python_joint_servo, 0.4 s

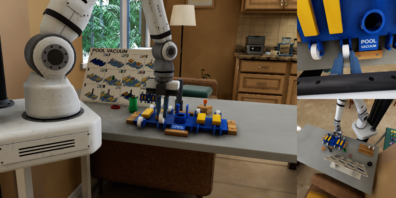R joints -3 27 133 1 21 -44, 434 21 887, -1 0 -100, 72 -70 -1, 13. Torso joints 534. Base. Camera -60 -752 1169, 48 84 -24, 87 -49 2
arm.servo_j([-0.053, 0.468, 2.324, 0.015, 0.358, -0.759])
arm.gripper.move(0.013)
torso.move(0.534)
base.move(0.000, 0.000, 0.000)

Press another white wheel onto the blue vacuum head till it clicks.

arm.servo_j([-0.053, 0.497, 2.323, 0.016, 0.329, -0.760])
arm.gripper.move(0.000)
